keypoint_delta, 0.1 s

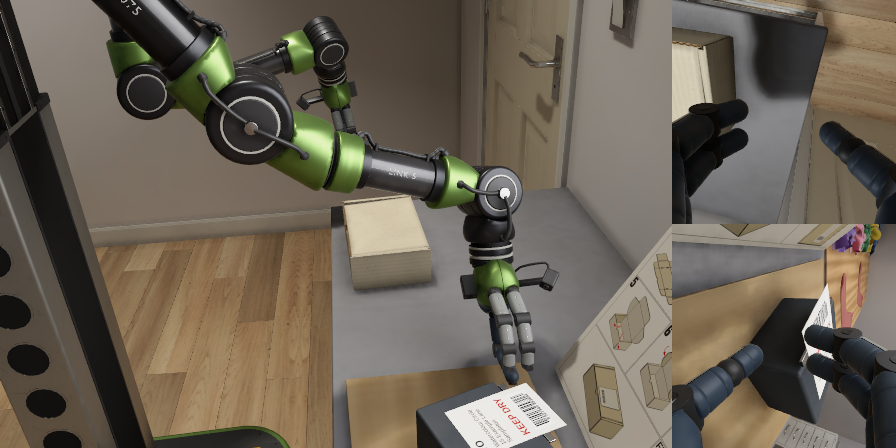R 179 560 625, 2 48 -88, 1 -88 -48, 30, tips 0 -24 145, 12 23 146, -12 23 147. L -16 495 1264, 15 98 -15, -7 16 98, 50, tips 0 34 145, 12 -33 147, -12 -33 146. Base. Camera 1423, -4 47 88, 100 9 0

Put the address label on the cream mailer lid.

R501500491499504502499496498t500500500i500500500m500500500 L500500500501499495500501504t500500500i500501500m500500500 B500500500
